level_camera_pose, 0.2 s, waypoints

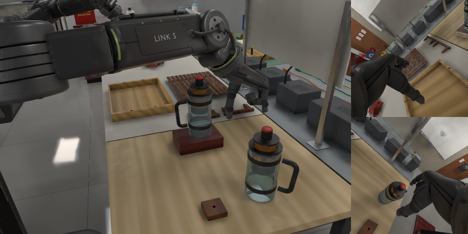R 141 274 533, 3 100 -2, 97 -2 24, 48, tips 12 -2 104, 12 81 105, 5 37 62, -9 34 55, -18 33 50. L -189 246 1133, 0 100 0, -97 0 -23, 81, tips 13 10 103, 18 -89 104, 3 -90 105, -11 -90 102, -24 -88 86. Base. Camera 1328, -2 47 88, 100 5 0
R535569383503600498597498524048t500500500i500500500m500500500r500500500l500500500 L453561533500600500403500477081t500500500i500500500m500500500r500500500l500500500 B500500500

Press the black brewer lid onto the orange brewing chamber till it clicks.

R529566382502600498597499525048m500500499
